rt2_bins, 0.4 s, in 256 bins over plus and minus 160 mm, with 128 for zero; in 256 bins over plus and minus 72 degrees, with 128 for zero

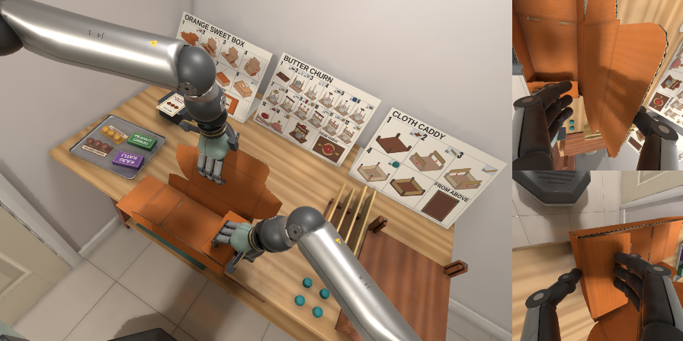R 490 -21 85, 0 41 -91, 0 91 41, 47, tips 0 -33 145, 23 32 147, 0 31 146, -23 31 146. L 606 97 256, 25 -13 -96, 97 5 24, 76, tips 0 48 145, 23 -46 147, 0 -46 147, -23 -46 147. Base. Camera 210 -106 828, 59 17 -79, 50 -85 19

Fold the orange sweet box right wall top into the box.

0 128 128 128 128 128 128 160 128 128 128 128 128 128 128 129 129 128 128 128 70 126 133 128 128 128 101 128 128 128 128 128 128 128 128 128 128 128 128 128 128 128
